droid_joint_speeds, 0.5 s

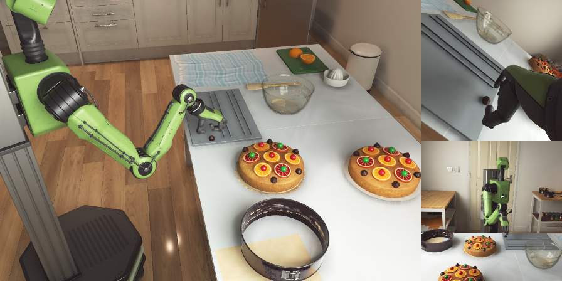R joints 27 11 114 -106 17, 553 -239 41, 0 0 -100, 95 -32 0, 30, tips 16 16 107, 16 78 107, 6 43 74, -10 40 66. Torso joints 537. Base. Camera -135 -1207 907, 46 65 -61, 82 -58 0

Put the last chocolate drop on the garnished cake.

[-0.06, 0.00, -0.04, 0.10, 0.01, 0.85, 0.003, 0.025, -0.002, 0.003, -0.025, 0.000, 0.000, 0.000, 0.000, 0.000, 0.000, 0.000, 0.000, 0.000, 0.000, 0.000]
